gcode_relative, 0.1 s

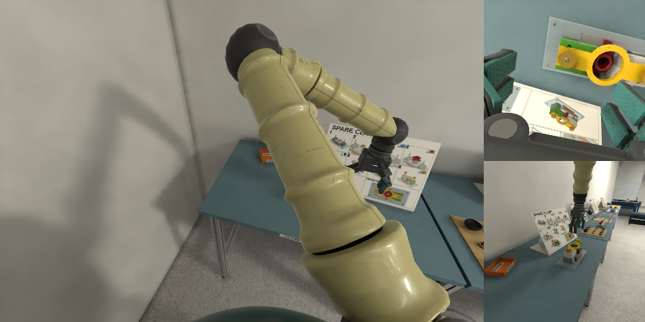R 423 -648 166, -1 0 -100, 70 71 0, 112. Base. Camera 129 -34 696, 71 -30 -63, -39 -92 0

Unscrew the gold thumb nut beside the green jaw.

G91 G1 X-1.3 Y1.5 Z-3.2 A-0.1 B-0.2 C0.0 S111.9
